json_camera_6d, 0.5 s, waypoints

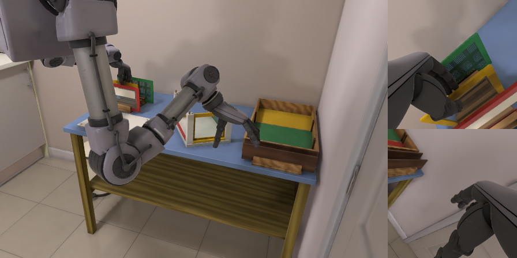R 125 42 899, 8 95 31, 100 -8 -1, 96, tips 15 -12 123, 26 105 124, 5 106 125, -16 106 122, -40 102 103. L -373 -249 1603, -4 88 46, -48 39 -78, 17, tips 15 -31 124, 22 -64 125, 5 -64 125, -12 -63 122, -32 -64 110. Base. Camera 673, 4 -89 -46
{"right": {"position": [0.125, 0.042, 0.899], "rotation": [-0.018, -0.307, 0.952, 0.997, -0.077, -0.006], "gripper": 0.096, "thumb": [0.015, -0.012, 0.123], "index": [0.026, 0.105, 0.124], "middle": [0.005, 0.106, 0.125], "ring": [-0.016, 0.106, 0.122], "little": [-0.040, 0.102, 0.103]}, "left": {"position": [-0.373, -0.249, 1.603], "rotation": [0.875, 0.256, -0.411, -0.482, 0.389, -0.785], "gripper": 0.017, "thumb": [0.015, -0.031, 0.124], "index": [0.022, -0.064, 0.125], "middle": [0.005, -0.064, 0.125], "ring": [-0.012, -0.063, 0.122], "little": [-0.032, -0.064, 0.110]}, "base": [0.000, 0.000, 0.000]}

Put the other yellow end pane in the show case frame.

{"right": {"position": [0.125, 0.042, 0.900], "rotation": [-0.018, -0.307, 0.952, 0.997, -0.077, -0.006], "gripper": 0.096, "thumb": [0.015, -0.012, 0.123], "index": [0.026, 0.105, 0.124], "middle": [0.005, 0.106, 0.125], "ring": [-0.016, 0.106, 0.122], "little": [-0.040, 0.102, 0.103]}, "left": {"position": [-0.373, -0.249, 1.603], "rotation": [0.875, 0.257, -0.410, -0.482, 0.390, -0.785], "gripper": 0.013, "thumb": [0.015, -0.034, 0.124], "index": [0.022, -0.060, 0.125], "middle": [0.005, -0.058, 0.125], "ring": [-0.012, -0.058, 0.122], "little": [-0.031, -0.058, 0.110]}, "base": [0.000, 0.000, 0.000]}
